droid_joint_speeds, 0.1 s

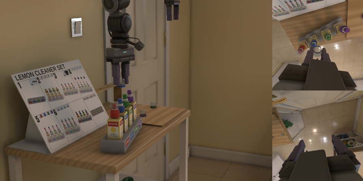R joints -38 111 22 127 -66 3 138, 348 -394 410, 0 0 -100, 0 -100 0, 94. L joints 38 97 -90 113 -39 -12 76, 207 521 224, 0 0 -100, -41 -91 0, 28. Torso joints 761. Base. Camera -477 1834 505, 42 -88 -21, -90 -43 -1

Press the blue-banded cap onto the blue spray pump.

[0.00, 0.00, 0.00, 0.00, 0.00, 0.00, 0.00, 0.00, -0.10, -0.16, -0.10, -0.30, 0.21, 0.08, -0.13, 0.80, 0.001, 0.000, 0.000, 0.00]
